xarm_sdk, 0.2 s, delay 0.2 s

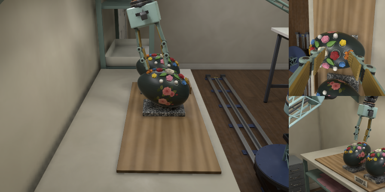R 956 347 1105, -24 8 -97, 96 -11 -25, 70. Base. Camera 967 1412 1446, 3 -90 -43, -100 -3 -1
arm.set_servo_cartesian([956.0, 347.2, 1104.9, -165.3, -2.9, 82.5])
arm.set_gripper_position(337)
base.move(0.0, 0.0, 0.0)

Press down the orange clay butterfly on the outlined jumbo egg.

arm.set_servo_cartesian([939.5, 348.1, 1140.9, -168.8, -2.2, 82.7])
base.move(0.0, -0.1, 0.0)
